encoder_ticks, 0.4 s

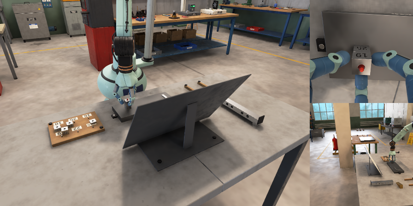R joints 27 16 115 5 42 -89, 363 -197 944, -2 0 -100, 53 85 -1, 28, tips 0 -26 146, 19 12 146, -15 8 145. Torso joints 261. Base. Camera 1085 -549 1400, -71 49 -50, 57 82 0
2360,2235,3354,2107,2529,1032,28,0,-26,146,19,12,146,-15,8,145,261,0,0,2048

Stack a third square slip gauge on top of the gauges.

2364,2222,3357,2107,2539,1030,42,0,-29,147,25,14,147,-25,14,146,261,0,0,2048
